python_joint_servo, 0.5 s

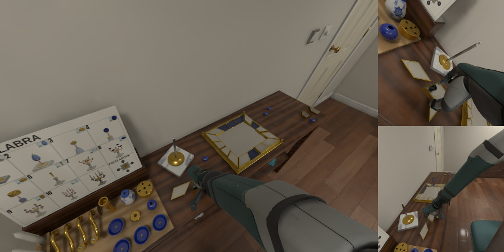R joints -76 17 129 -1 -17, 168 459 874, 17 -5 -98, 0 100 -5, 27, tips 15 18 124, 15 74 125, 7 45 63. Torso joints 561. Base. Head 57 46. Camera -16 241 1514, 38 59 -72, 84 -54 0
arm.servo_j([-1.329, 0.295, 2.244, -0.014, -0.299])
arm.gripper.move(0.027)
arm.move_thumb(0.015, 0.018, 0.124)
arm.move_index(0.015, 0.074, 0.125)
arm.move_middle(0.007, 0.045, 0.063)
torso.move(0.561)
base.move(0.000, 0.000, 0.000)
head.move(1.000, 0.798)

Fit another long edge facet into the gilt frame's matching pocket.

arm.servo_j([-1.327, 0.296, 2.243, -0.013, -0.300])
arm.gripper.move(0.011)
arm.move_thumb(0.016, 0.029, 0.123)
arm.move_index(0.017, 0.064, 0.124)
arm.move_middle(0.007, 0.045, 0.062)
base.move(0.023, 0.000, 0.000)
head.move(0.999, 0.798)
